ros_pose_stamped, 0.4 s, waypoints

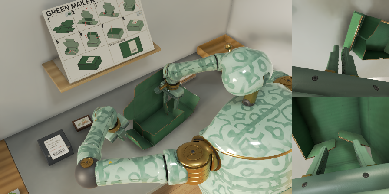R 533 -88 840, 2 1 -100, 99 11 2, 54. L 484 232 882, 4 -37 -93, 12 -92 37, 9. Base. Camera -271 685 1982, 56 -43 -70, -62 -78 -2
right_pose: {position: {x: 0.5334, y: -0.0884, z: 0.8403}, orientation: {x: 0.666, y: 0.746, z: 0.010, w: 0.005}}
right_gripper: {position: 0.0541}
left_pose: {position: {x: 0.4837, y: 0.2320, z: 0.8824}, orientation: {x: 0.980, y: 0.061, z: 0.010, w: 0.190}}
left_gripper: {position: 0.0086}
base: {forward: 0.0000, left: 0.0000, turn_left: 0.000}

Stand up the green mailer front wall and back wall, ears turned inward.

right_pose: {position: {x: 0.5311, y: -0.0868, z: 0.8287}, orientation: {x: 0.664, y: 0.747, z: 0.004, w: -0.004}}
right_gripper: {position: 0.0537}
left_pose: {position: {x: 0.4829, y: 0.2643, z: 0.8129}, orientation: {x: 0.952, y: 0.057, z: 0.015, w: 0.302}}
left_gripper: {position: 0.0351}
base: {forward: -0.0001, left: 0.0000, turn_left: 0.000}
